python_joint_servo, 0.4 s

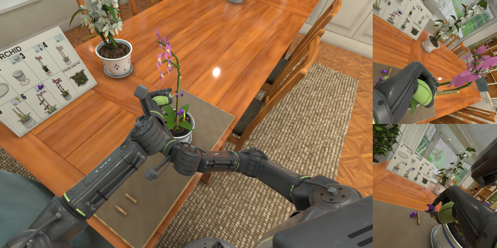R joints 44 17 -52 115 -9 -85 58, 555 -40 930, 53 6 -85, 85 -4 53, 0, tips 14 37 124, 17 58 125, 7 45 63, -10 42 56, -22 42 51. L joints 91 18 -81 98 40 -48 158, 560 -143 1103, 21 -96 -17, -90 -26 35, 0, tips 21 -44 80, 18 -48 125, 6 -44 74, -10 -40 66, -22 -38 60. Torso joints 342. Base. Camera 175 144 1573, 43 -42 -80, -63 -77 7
right.servo_j([0.770, 0.299, -0.905, 2.000, -0.157, -1.490, 1.008])
right.gripper.move(0.000)
right.move_thumb(0.014, 0.037, 0.124)
right.move_index(0.017, 0.058, 0.125)
right.move_middle(0.007, 0.045, 0.063)
right.move_ring(-0.010, 0.042, 0.056)
right.move_little(-0.022, 0.042, 0.051)
left.servo_j([1.585, 0.322, -1.421, 1.714, 0.693, -0.838, 2.751])
left.gripper.move(0.000)
left.move_thumb(0.021, -0.044, 0.080)
left.move_index(0.018, -0.048, 0.125)
left.move_middle(0.006, -0.044, 0.074)
left.move_ring(-0.010, -0.040, 0.066)
left.move_little(-0.022, -0.038, 0.060)
torso.move(0.342)
base.move(0.000, 0.000, 0.000)

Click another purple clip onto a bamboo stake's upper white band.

right.servo_j([0.578, 0.449, -0.666, 2.362, -0.110, -1.561, 1.239])
right.move_thumb(0.018, 0.060, 0.114)
right.move_index(0.020, 0.035, 0.115)
right.move_ring(-0.011, 0.042, 0.056)
left.servo_j([1.544, 0.279, -1.374, 1.686, 0.664, -0.870, 2.723])
left.move_thumb(0.021, -0.045, 0.080)
left.move_index(0.017, -0.047, 0.125)
left.move_little(-0.022, -0.038, 0.061)
torso.move(0.340)
